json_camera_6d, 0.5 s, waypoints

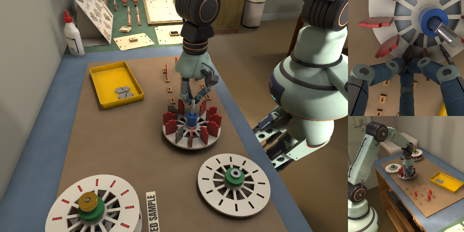R 51 -49 660, 0 75 66, -100 -6 7, 3, tips 0 -10 147, 7 6 146, -7 6 146. Base. Camera 487, 0 -75 -66
{"arm": {"position": [0.051, -0.049, 0.660], "rotation": [-0.088, 0.660, -0.746, -0.996, -0.055, 0.069], "gripper": 0.003, "thumb": [0.000, -0.010, 0.147], "index": [0.007, 0.006, 0.146], "middle": [-0.007, 0.006, 0.146]}, "base": [0.000, 0.000, 0.000]}

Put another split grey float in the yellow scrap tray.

{"arm": {"position": [0.051, -0.078, 0.634], "rotation": [-0.088, 0.660, -0.746, -0.996, -0.055, 0.069], "gripper": 0.000, "thumb": [0.000, 0.004, 0.139], "index": [-0.005, -0.005, 0.137], "middle": [0.008, -0.005, 0.136]}, "base": [0.000, 0.000, 0.000]}
